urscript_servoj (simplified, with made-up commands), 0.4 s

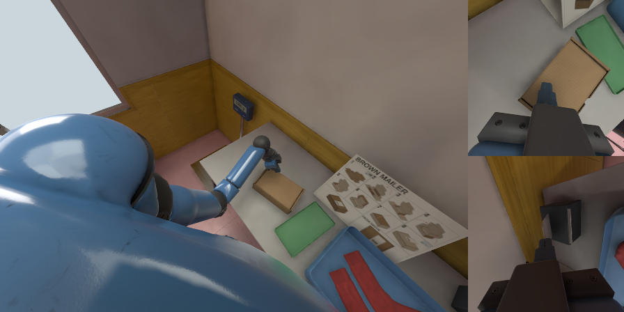R joints 74 37 57 39 -66 31, 383 -827 171, 68 -29 -68, -62 26 -73, 0. L joints -8 16 91 26 -92 -57, 565 50 133, 17 -47 -87, -94 -35 0, 0. Torso joints 722. Base. Camera 92 36 856, 49 29 -82, 51 -86 0
right: servoj([1.2984, 0.6456, 0.9936, 0.6799, -1.1444, 0.5436])
right: rq_move(254)
left: servoj([-0.1352, 0.2815, 1.5922, 0.4587, -1.6043, -1.0015])
left: rq_move(255)
set_torso([0.722])
set_base([0.000, 0.000, 0.0000])

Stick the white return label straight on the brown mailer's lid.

right: servoj([1.3155, 0.5673, 1.1704, 0.6788, -1.2312, 0.5845])
right: rq_move(255)
left: servoj([-0.1344, 0.2806, 1.5938, 0.4593, -1.6050, -1.0019])
left: rq_move(254)
set_base([0.000, 0.000, -0.0001])
